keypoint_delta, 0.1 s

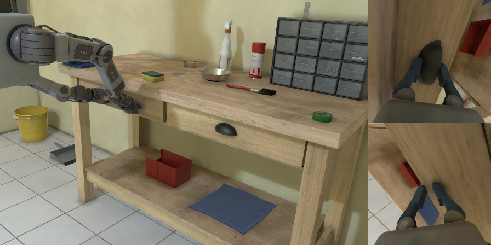R -204 501 1545, 34 51 79, 55 -79 28, 10. L -333 476 1647, 76 24 60, -17 97 -18, 29. Base. Camera 1244, 1 34 94, 100 -4 0

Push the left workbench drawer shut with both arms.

R508497510500502500504494502 L508500509500488505496515499 B500500500
